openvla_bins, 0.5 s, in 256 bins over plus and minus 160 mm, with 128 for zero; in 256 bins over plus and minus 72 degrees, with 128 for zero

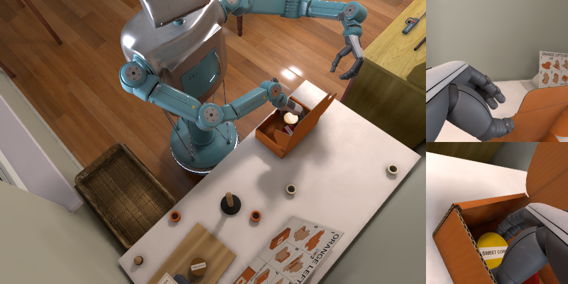R 351 -109 1340, 11 43 90, 93 27 -24, 59, tips 15 10 124, 21 83 126, 4 83 125. L 463 -256 1100, -58 74 34, -63 -67 39, 26, tips 15 -26 124, 21 -67 126, 4 -68 125. Base. Camera 2021, -11 -43 -90

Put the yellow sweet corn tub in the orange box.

128 128 128 128 128 128 181 128 123 128 128 133 128 128 132 128 128 128 128 128 128 128 72 128 128 128 128 128 128 128 128 128 128 128 128
